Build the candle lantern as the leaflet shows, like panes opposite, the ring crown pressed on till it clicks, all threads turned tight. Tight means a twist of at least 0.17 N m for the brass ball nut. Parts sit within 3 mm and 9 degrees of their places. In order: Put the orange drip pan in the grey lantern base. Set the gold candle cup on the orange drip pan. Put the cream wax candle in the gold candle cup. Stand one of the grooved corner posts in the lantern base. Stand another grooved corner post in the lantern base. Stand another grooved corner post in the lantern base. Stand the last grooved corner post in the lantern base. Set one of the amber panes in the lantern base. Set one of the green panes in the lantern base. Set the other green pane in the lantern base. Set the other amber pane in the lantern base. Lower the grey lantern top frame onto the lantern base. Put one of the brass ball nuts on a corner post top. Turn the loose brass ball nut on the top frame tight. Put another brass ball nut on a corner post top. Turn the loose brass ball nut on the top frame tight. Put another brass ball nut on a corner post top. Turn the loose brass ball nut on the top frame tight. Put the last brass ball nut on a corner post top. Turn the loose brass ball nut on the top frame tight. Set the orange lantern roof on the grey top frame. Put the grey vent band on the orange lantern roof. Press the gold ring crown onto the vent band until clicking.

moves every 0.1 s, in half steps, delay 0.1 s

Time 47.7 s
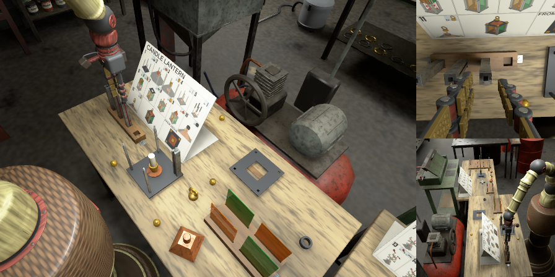C552 R428663425500600500568500426036e413513359

R497536496
R497556496
R498558499
R499550497
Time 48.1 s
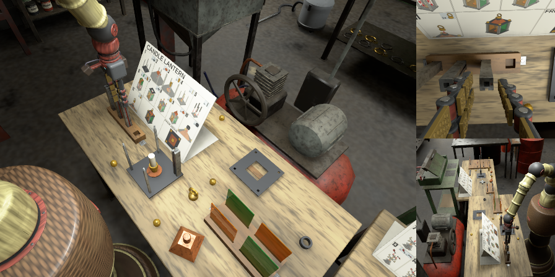C552 R427674425500600499568500426036e414519364

R499534497
R500514496
hold
R502496496
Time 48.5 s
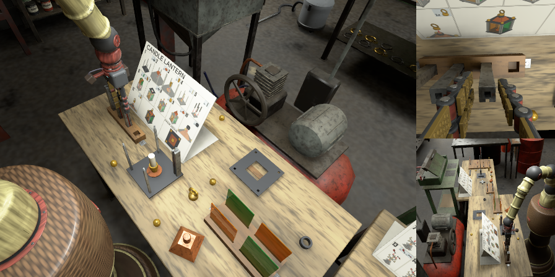C552 R427679425500600500568500426036e415522367

R501496498500500500476
R501498498
hold
hold
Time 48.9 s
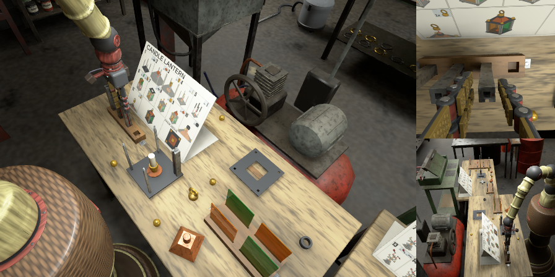C552 R427679425500600500568500426036e415523367

hold
hold
hold
hold
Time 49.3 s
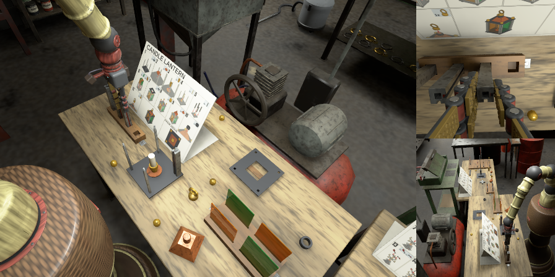C552 R427679425500600500568500426021e415523367

hold
hold
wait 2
R499474497
R502450496
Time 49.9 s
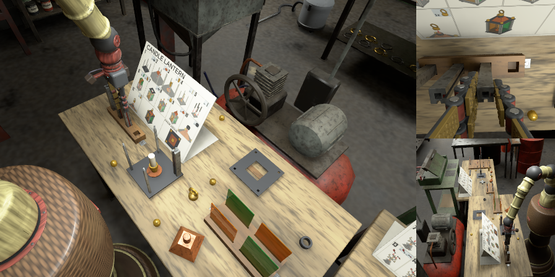C552 R427678425500600499568500426021e415522366

R510420490
R521402477
R536398463
R551404452
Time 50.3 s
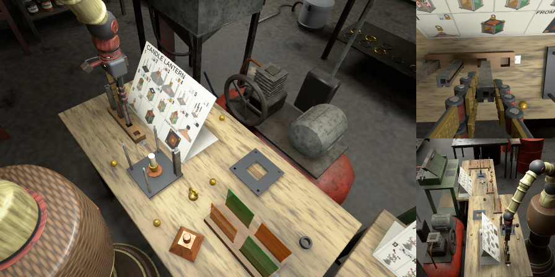C552 R431661421500600500568500426020e415511355

R559414445
R560418444500502500500
R560418444
R561416442501500498500
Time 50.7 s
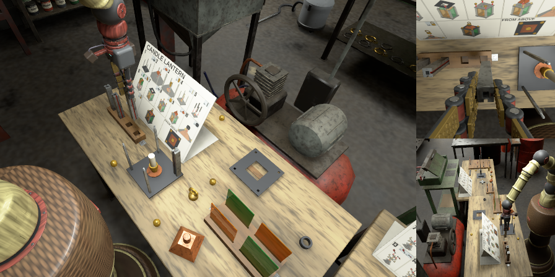C552 R443645410499600501567501426020e417500341

R562418440
R563424438
R568438437
R567456439
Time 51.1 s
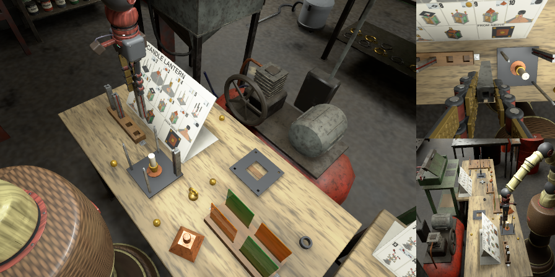C552 R455630398500600501567501426020e417493327

R551492452
R528518474
R508522489
R502506496501500498500
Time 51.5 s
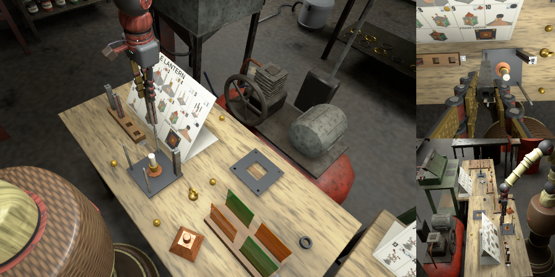C552 R462632392500600500567500426020e420494325

hold
hold
hold
hold
